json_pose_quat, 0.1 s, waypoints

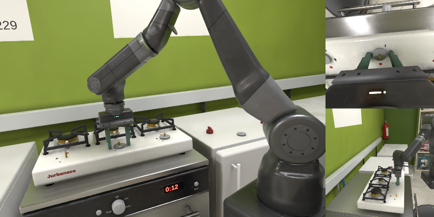R 517 258 933, 1 0 -100, 25 97 0, 55. Base. Camera -159 528 1215, 80 -56 -23, -58 -81 -7
{"arm": {"position": [0.517, 0.258, 0.933], "rotation": [0.004, 0.127, 0.992, -0.002], "gripper": 0.055}, "base": [0.000, 0.000, 0.000]}

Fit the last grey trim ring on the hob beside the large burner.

{"arm": {"position": [0.516, 0.256, 0.941], "rotation": [0.003, 0.126, 0.992, 0.002]}, "base": [0.001, 0.000, 0.000]}
